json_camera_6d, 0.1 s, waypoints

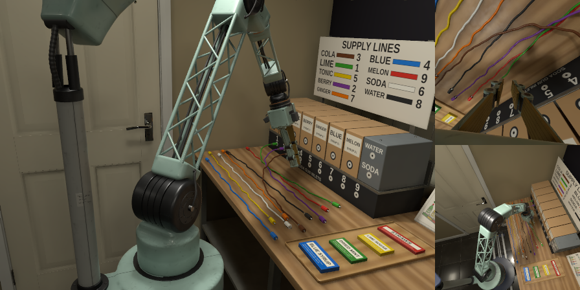R 333 67 1493, 28 95 15, 51 -28 81, 25. Base. Camera 638, 2 -95 -32
{"arm": {"position": [0.333, 0.067, 1.493], "rotation": [-0.814, 0.150, 0.561, 0.508, -0.282, 0.814], "gripper": 0.025}, "base": [0.000, 0.000, 0.000]}

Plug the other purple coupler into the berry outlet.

{"arm": {"position": [0.343, 0.093, 1.422], "rotation": [-0.696, 0.110, 0.710, 0.679, -0.220, 0.700], "gripper": 0.025}, "base": [0.000, 0.000, 0.000]}
